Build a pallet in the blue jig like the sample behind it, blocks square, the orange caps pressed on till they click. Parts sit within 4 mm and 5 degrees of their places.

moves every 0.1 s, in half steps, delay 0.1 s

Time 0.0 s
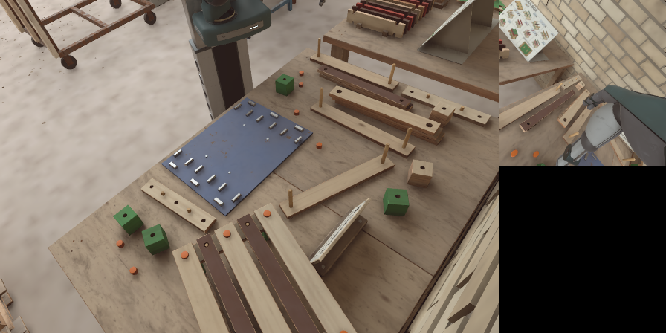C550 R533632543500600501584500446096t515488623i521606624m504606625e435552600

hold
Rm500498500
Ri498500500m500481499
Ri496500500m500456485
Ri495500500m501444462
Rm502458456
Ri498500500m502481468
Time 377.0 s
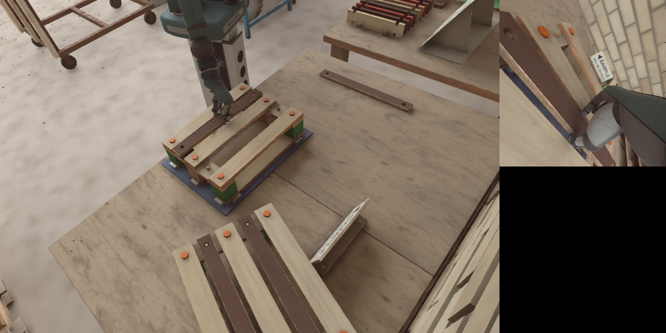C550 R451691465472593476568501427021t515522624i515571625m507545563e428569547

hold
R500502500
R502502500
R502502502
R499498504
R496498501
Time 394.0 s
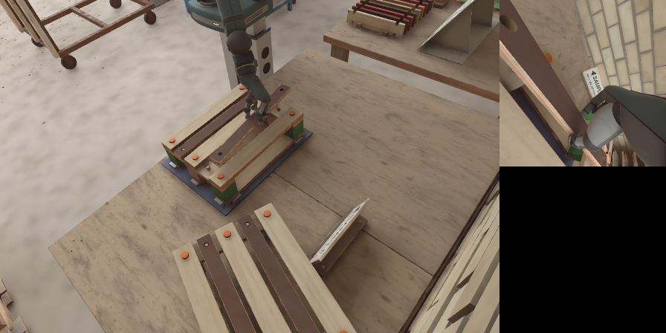C550 R479681451467588467571500430021t514521624i515571625m507545563e457580555

B473502472
R500500500 B482501482
B491501493
hold
R500500498
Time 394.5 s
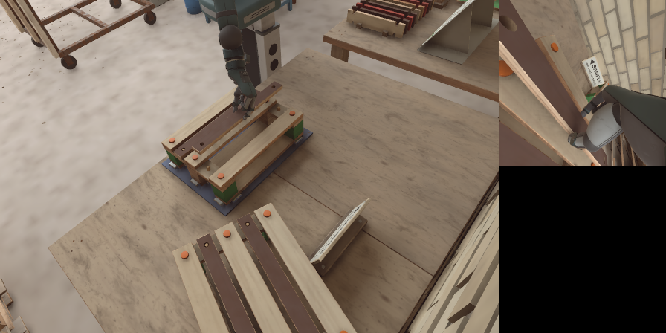C550 R471680458464588470564500423021t514521624i515571625m507545563e459580564

hold
hold
hold
hold
Rt502521495
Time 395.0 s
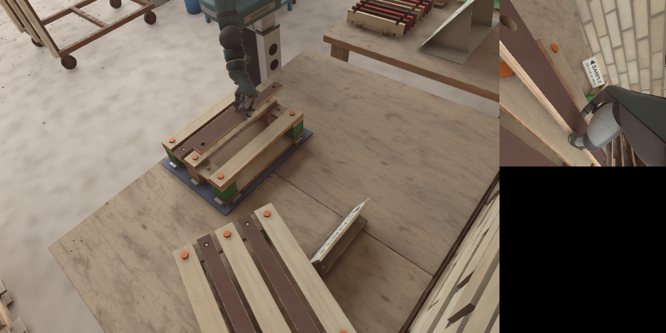C550 R471681458464588470564500423021t514521624i515571625m507545563e459580564

hold
R500498502
hold
R500500498 B500500500
R501502494
R503504488
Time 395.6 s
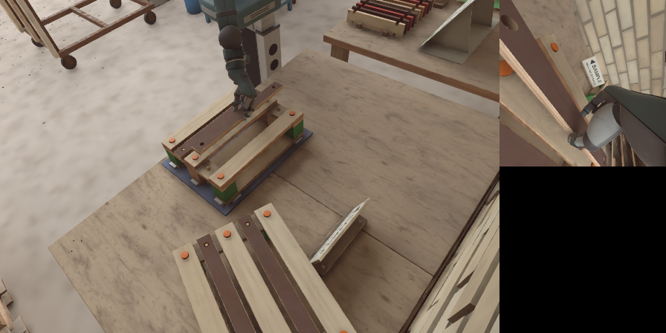C550 R470681458464588470564500423021t515521624i515571625m507545563e459580564

R505506479
R507510469
R509514461
R507514459498500500500
R506512462
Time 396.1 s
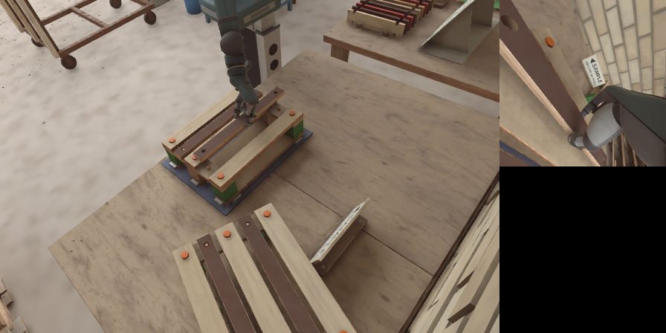C550 R472683451464588470564500423021t515521624i515571625m507545563e459586560

R507510469
R505506479
R503504488
R501500496
hold
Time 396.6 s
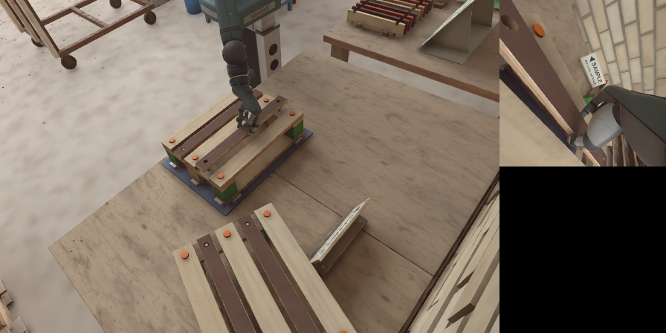C550 R473686444464588470564500423021t515521624i515571625m507545563e460594556

hold
R500506500
R500514500
R500516500
R500514500
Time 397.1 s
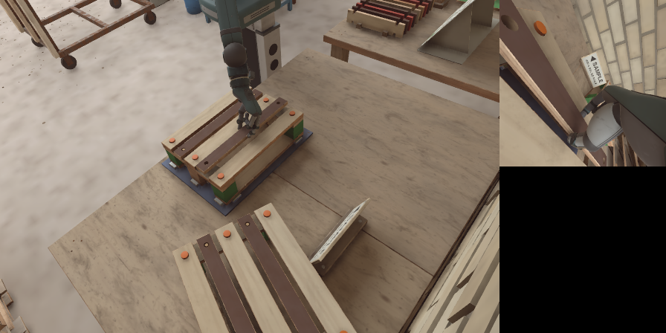C550 R474688444464588470564500423021t515521624i515571625m507545563e460595555

R500512500
R500512502
hold
hold
hold
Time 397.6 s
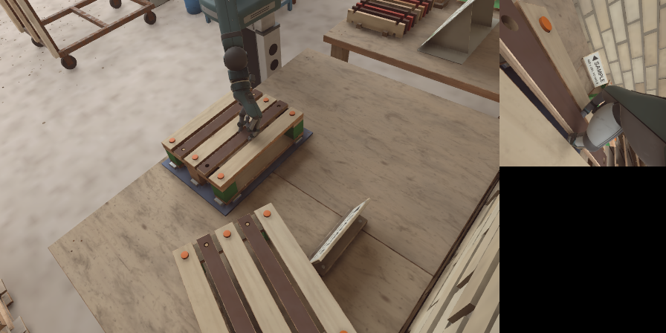C550 R474691444464588470564499423021t515521624i515571625m507545563e460597555

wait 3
R500496500t501516497i502484496
Rt501505499i501495499
Rt500499500i500501500
Rt500498500i500502500
R500496502
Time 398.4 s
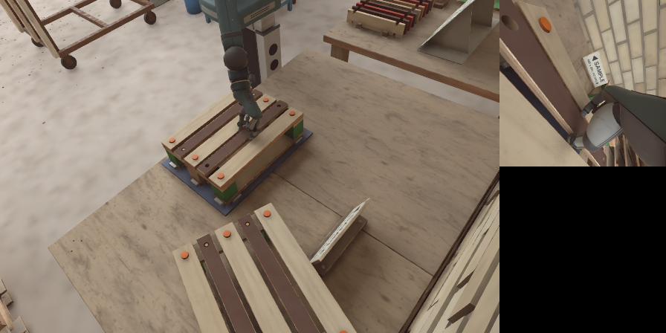C550 R474690444464588470564499423023t515520624i515573626m507545563e460596555

R500482502
R500466502i500501500m500500502
R500442502t500501500m500499506
R499424506t500495500i500506500m500498507
R498418526t500483500i500517500m500499507
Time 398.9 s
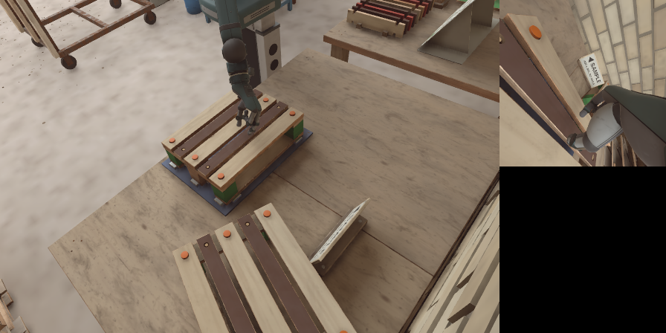C550 R474682444464588469564499423024t515519624i515574626m507544567e460592556

R495422550t500481500i500519500m499500505
R493432570t500486500m499501504
R490444582
R489452584i500501500
R490458580
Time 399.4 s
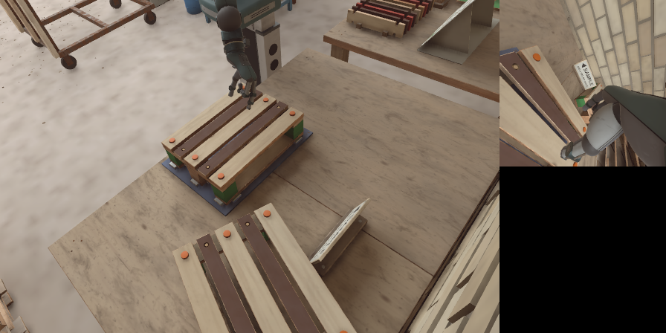C550 R472664459464588469564499423053t515500625i515593626m506544574e458573569

R492466562
R495478542
R497490522
hold
hold
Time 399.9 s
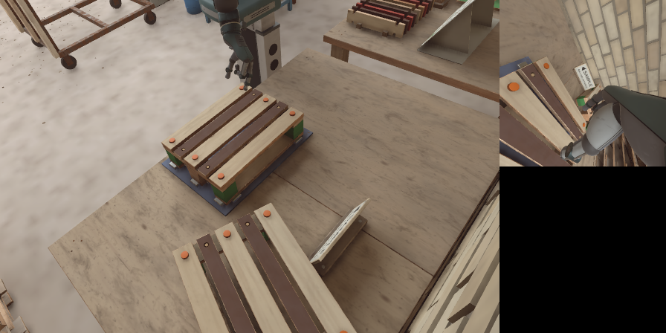C550 R470658471465588469564499423053t515500625i515593626m506544574e457562581

hold
hold
hold
hold
hold
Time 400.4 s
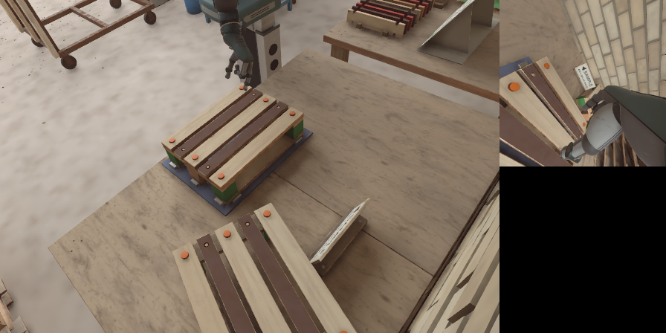C550 R470658471465588470564499423053t515500625i515593626m506544574e457562581

R500500500500500500500
hold
hold
hold
hold
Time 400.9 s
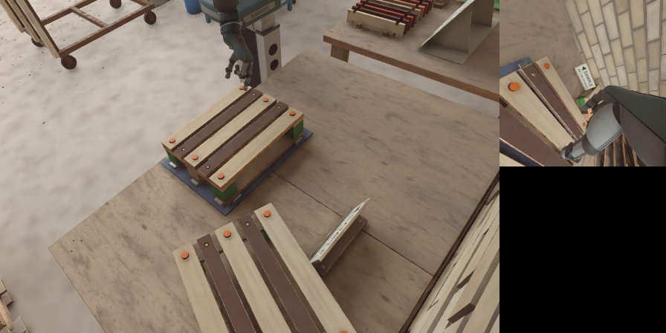C550 R470658471465588470564499423053t515500625i515593626m506544574e457562581

done
